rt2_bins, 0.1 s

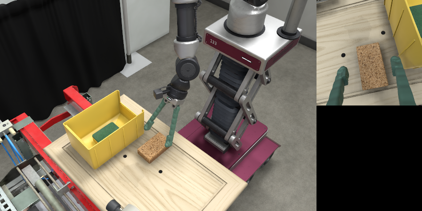R 617 83 88, 49 0 -87, 1 -100 0, 86. Camera 1069 549 921, -48 -49 -73, -72 70 0

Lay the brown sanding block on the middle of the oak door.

0 128 128 128 128 128 128 20
